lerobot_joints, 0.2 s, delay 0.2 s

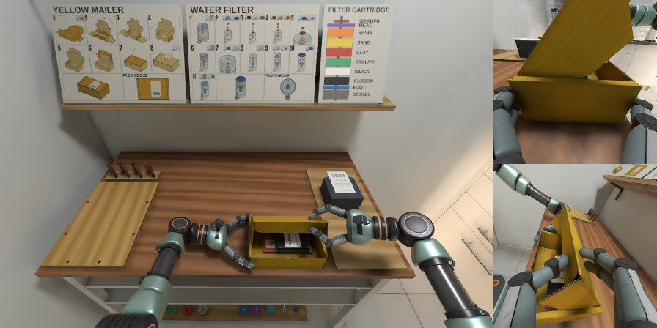R joints 3 32 96 102 -74 -12, 495 -194 1017, 28 91 -30, 90 -14 41, 18, tips 0 -17 142, 12 14 143, -12 21 145. L joints 21 -3 54 77 -86 -14, 510 -19 902, -2 -98 -19, -100 2 0, 126, tips 0 83 140, 12 -82 140, -12 -82 141. Torso joints 793. Base. Head 0 41. Camera 137 0 1563, 75 0 -66, 0 -100 0
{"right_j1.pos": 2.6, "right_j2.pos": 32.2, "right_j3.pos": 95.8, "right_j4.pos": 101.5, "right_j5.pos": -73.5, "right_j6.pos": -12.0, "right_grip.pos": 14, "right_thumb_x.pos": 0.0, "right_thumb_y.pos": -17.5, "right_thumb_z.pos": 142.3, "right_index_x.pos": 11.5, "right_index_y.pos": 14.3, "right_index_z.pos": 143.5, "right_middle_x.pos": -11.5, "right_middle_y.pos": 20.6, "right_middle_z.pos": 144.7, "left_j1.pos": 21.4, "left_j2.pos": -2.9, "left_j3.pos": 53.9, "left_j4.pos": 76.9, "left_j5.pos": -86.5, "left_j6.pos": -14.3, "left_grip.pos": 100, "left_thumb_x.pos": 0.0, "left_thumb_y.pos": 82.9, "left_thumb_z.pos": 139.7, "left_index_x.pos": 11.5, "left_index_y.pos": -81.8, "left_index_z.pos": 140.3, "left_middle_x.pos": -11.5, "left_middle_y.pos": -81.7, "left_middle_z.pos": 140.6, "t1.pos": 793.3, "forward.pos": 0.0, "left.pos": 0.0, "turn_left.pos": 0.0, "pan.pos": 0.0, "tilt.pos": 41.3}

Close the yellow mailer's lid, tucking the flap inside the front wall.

{"right_j1.pos": -12.6, "right_j2.pos": 34.2, "right_j3.pos": 108.5, "right_j4.pos": 93.1, "right_j5.pos": -52.3, "right_j6.pos": -25.8, "right_grip.pos": 22, "right_thumb_x.pos": 0.0, "right_thumb_y.pos": -23.2, "right_thumb_z.pos": 144.1, "right_index_x.pos": 11.5, "right_index_y.pos": 21.5, "right_index_z.pos": 145.7, "right_middle_x.pos": -11.5, "right_middle_y.pos": 22.2, "right_middle_z.pos": 145.1, "left_j1.pos": 21.6, "left_j2.pos": -2.8, "left_j3.pos": 53.6, "left_j4.pos": 76.9, "left_j5.pos": -86.6, "left_j6.pos": -14.4, "left_grip.pos": 100, "left_thumb_x.pos": 0.0, "left_thumb_y.pos": 58.9, "left_thumb_z.pos": 148.2, "left_index_x.pos": 11.5, "left_index_y.pos": -60.3, "left_index_z.pos": 148.2, "left_middle_x.pos": -11.5, "left_middle_y.pos": -63.3, "left_middle_z.pos": 147.8, "t1.pos": 793.1, "forward.pos": 0.1, "left.pos": -0.1, "turn_left.pos": 0.0, "pan.pos": 0.0, "tilt.pos": 41.3}
